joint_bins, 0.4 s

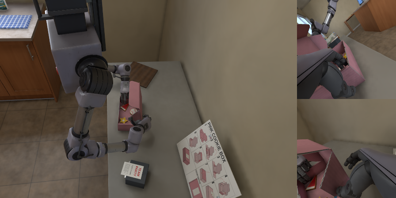R joints -29 12 97 -104 44 151, 284 -99 145, -8 72 -69, 99 12 0, 59, tips 15 9 124, 24 83 125, 5 83 125, -11 40 66, -27 38 59. L joints -8 14 71 -118 87 54, 263 167 47, -2 -22 -97, 30 93 -22, 52, tips 15 -13 124, 24 -80 125, 5 -81 125, -11 -39 65, -27 -38 59. Torso joints 629. Base. Camera -27 -801 1252, 29 58 -76, 93 -36 8

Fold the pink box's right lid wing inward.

143 111 103 151 147 110 157 128 129 129 128 128 128 128 128 128 128 128 128 128 128 128 128 128 128 128 128 128 140 128 128 128 128 128 128 128 128 128 128 129 128 128 128 128 128 128 128 128
